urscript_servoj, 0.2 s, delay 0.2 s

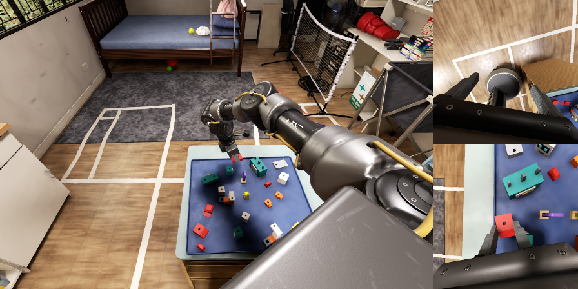R joints 77 24 -125 46 -66 3 47, 577 -458 72, -11 -32 -94, -95 32 0, 33. L joints 117 48 -126 132 -67 3 -162, 400 319 299, 0 -1 -100, 48 -88 1, 110. Torso joints 801. Base. Camera 117 -45 778, 58 -39 -72, -56 -83 0
servoj([1.3423, 0.4274, -2.1749, 0.8001, -1.1602, 0.0602, 0.8180]) # right
rq_move(178) # right
servoj([2.0404, 0.8382, -2.1951, 2.3116, -1.1650, 0.0576, -2.8295]) # left
rq_move(0) # left
set_torso([0.801])
set_base([0.000, 0.000, 0.0000])

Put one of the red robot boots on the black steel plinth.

servoj([1.4497, 0.4979, -2.1317, 0.9616, -1.2596, 0.0229, 0.8549]) # right
rq_move(253) # right
set_base([0.000, 0.000, -0.0002])
